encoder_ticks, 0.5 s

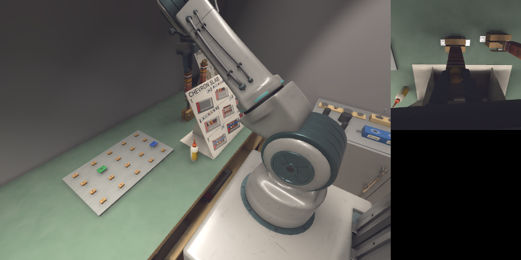R joints 5 55 -56 67 43 79 119, 596 -336 276, 0 -1 -100, 9 -100 1, 20. Torso joints 587. Base. Camera 82 300 562, 46 -63 -62, -80 -60 1
2106,2669,1416,2807,2535,2941,3406,20,587,0,0,2048

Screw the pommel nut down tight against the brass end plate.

2104,2671,1410,2808,2541,2944,3502,10,587,0,0,2048
